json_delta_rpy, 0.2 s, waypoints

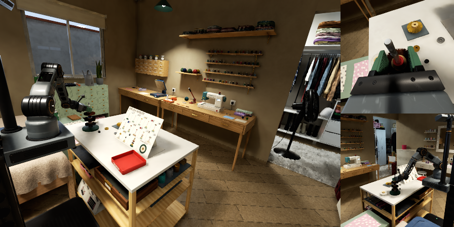R 455 392 977, 91 -8 -41, -9 -100 -1, 48. Base. Camera -70 -1037 1428, 72 62 -31, 67 -74 8

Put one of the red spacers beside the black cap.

{"arm": {"position": {"x": 0.2, "y": -0.1, "z": 0.6}, "rotation": {"roll": -0.1, "pitch": 0.1, "yaw": 0.3}, "grip": 0.16}}
